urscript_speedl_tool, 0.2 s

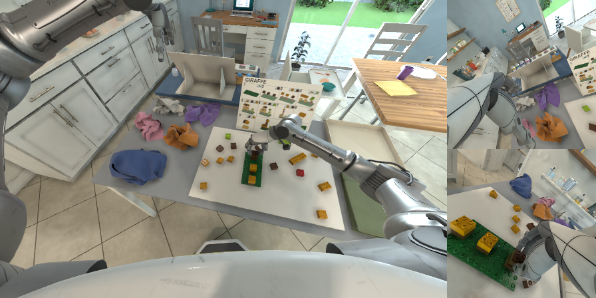R 163 660 463, 0 100 0, -98 0 20, 26, tips 15 30 134, 26 72 135, 7 72 135, -11 47 60. L -180 209 548, 0 100 0, 6 0 -100, 104, tips 9 10 133, 25 -112 135, 6 -113 135, -11 -113 131. Base. Camera 724, 0 81 59, 100 0 0

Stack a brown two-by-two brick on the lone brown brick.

speedl(in_tool([0.003, -0.007, 0.005, 0.00, 0.01, 0.04]), a=5) # right
rq_move(228) # right
set_thumb([0.000, 0.000, 0.000]) # right
set_index([0.000, 0.000, 0.000]) # right
set_middle([0.000, 0.000, 0.000]) # right
set_ring([0.000, 0.000, 0.000]) # right
speedl(in_tool([0.000, 0.000, 0.000, 0.00, 0.00, 0.00]), a=5) # left
rq_move(0) # left
set_thumb([0.000, 0.000, 0.000]) # left
set_index([0.000, 0.000, 0.000]) # left
set_middle([0.000, 0.000, 0.000]) # left
set_ring([0.000, 0.000, 0.000]) # left
set_base([0.000, 0.000, 0.00])
